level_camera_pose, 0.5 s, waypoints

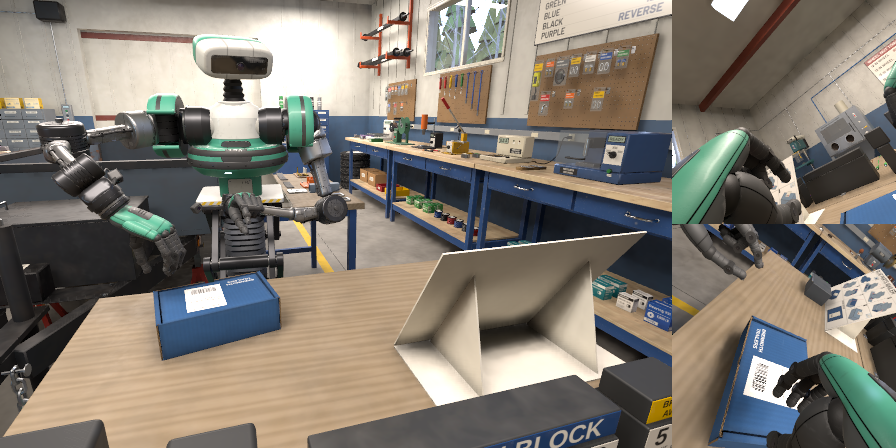R -362 299 702, -1 100 6, 99 0 16, 33, tips 11 23 125, 26 71 126, 3 70 126, -13 69 122, -27 71 109. L -223 267 880, 40 48 -78, -31 87 38, 10, tips 15 -29 124, 16 -64 126, 7 -43 74, -10 -41 66, -21 -39 60. Base. Camera 1252, 0 29 96, 100 0 0
R409575426499600506599500516033t500500500i500500500m500500500r500500500l500500500 L444567470540548422469587538010t500500500i500500500m500500500r500500500l500500500 B500500500

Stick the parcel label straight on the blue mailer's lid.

R399569417499600505599500517031t502501500i496499500m500501500r500501500l500501500 L444567470540548422469588537009t500499500i500501500r500500499
